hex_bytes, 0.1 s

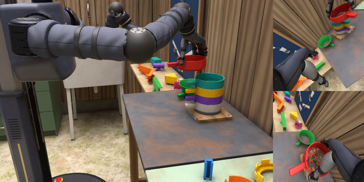R 215 264 1011, 0 100 0, 66 0 75, 96, tips 15 -16 121, 22 112 121, 4 112 123, -13 109 120, -28 103 103. L 5 265 1242, 0 100 0, -100 0 -3, 96, tips 15 12 123, 21 -106 124, 4 -106 125, -13 -107 122, -28 -104 102. Base. Camera 503, -1 37 93, 100 3 0

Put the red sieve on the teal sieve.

73687883A800800800000800800800800800800800800800800800800800800800800800800800800800000800800800800800800800800800800800800800800800800800800
